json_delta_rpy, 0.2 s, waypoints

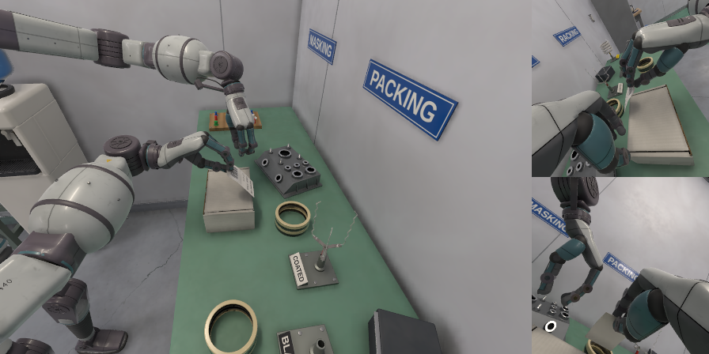R 661 244 996, 76 8 -64, 64 8 77, 0, tips 22 49 152, 30 65 154, 6 66 154. L 686 386 968, -1 0 -100, -55 84 1, 26, tips 21 -35 153, 30 -81 155, 6 -82 154. Base. Camera 776 -308 1400, 0 78 -62, 100 2 2

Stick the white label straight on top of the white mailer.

{"right": {"position": {"x": -12.3, "y": 35.2, "z": -3.5}, "rotation": {"roll": 0.1, "pitch": -0.1, "yaw": 1.6}, "thumb": {"thumb_x": 1.0, "thumb_y": 8.7, "thumb_z": -2.9}, "index": {"index_x": -0.6, "index_y": -7.9, "index_z": -3.1}, "middle": {"middle_x": 0.2, "middle_y": -3.1, "middle_z": -1.5}}, "left": {"position": {"x": 0.5, "y": 0.2, "z": 0.9}, "rotation": {"roll": 0.0, "pitch": -0.1, "yaw": 0.0}, "thumb": {"thumb_x": 0.2, "thumb_y": 0.0, "thumb_z": 0.0}}}
